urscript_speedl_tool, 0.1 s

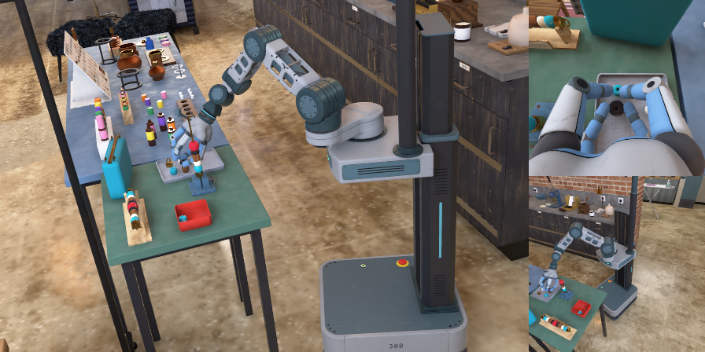R -414 947 1965, -67 71 -22, 26 50 83, 32, tips 0 -21 154, 19 0 153, 0 29 158, -30 0 157. Base. Camera 1013, -6 47 88, 99 12 0

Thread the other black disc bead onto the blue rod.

speedl(in_tool([0.085, -0.122, -0.158, 0.00, 0.00, 0.00]), a=5)
rq_move(228)
set_thumb([0.000, 0.000, 0.000])
set_index([0.000, 0.000, 0.000])
set_middle([0.000, 0.000, 0.000])
set_ring([0.000, 0.000, 0.000])
set_base([0.000, 0.000, 0.00])
